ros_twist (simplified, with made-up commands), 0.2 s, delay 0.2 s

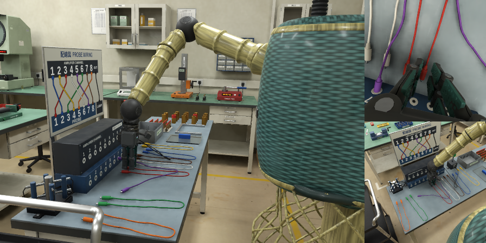R 694 -117 45, 5 1 -100, -12 99 1, 21. Base. Camera 256 945 492, 19 -95 -22, -98 -21 3

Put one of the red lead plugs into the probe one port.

twist: {linear: {x: -0.003, y: -0.003, z: -0.030}, angular: {x: 0.00, y: 0.00, z: 0.00}}
gripper: {position: 0.021}
cmd_vel: {linear: {x: 0.000, y: 0.000}, angular: {z: 0.00}}
